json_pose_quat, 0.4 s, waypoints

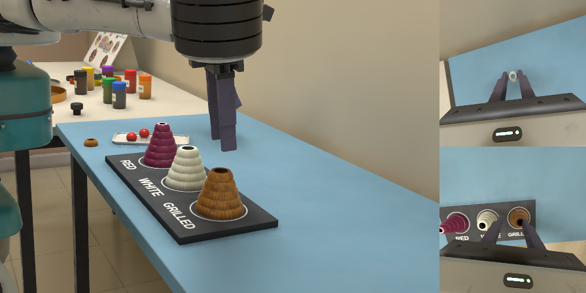R 348 -297 129, 12 -4 -99, -36 -93 -1, 55. L 640 60 94, 45 -14 -88, -29 -96 0, 29. Camera -146 -954 361, 57 77 -29, 81 -58 5
{"right": {"position": [0.348, -0.297, 0.129], "rotation": [0.009, 0.981, -0.184, 0.063], "gripper": 0.055}, "left": {"position": [0.640, 0.060, 0.094], "rotation": [0.035, 0.959, -0.145, 0.242], "gripper": 0.029}}

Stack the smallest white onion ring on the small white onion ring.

{"right": {"position": [0.349, -0.384, 0.127], "rotation": [0.002, 0.992, -0.124, 0.013]}, "left": {"position": [0.533, -0.033, 0.120], "rotation": [0.055, 0.944, -0.224, 0.235], "gripper": 0.028}}
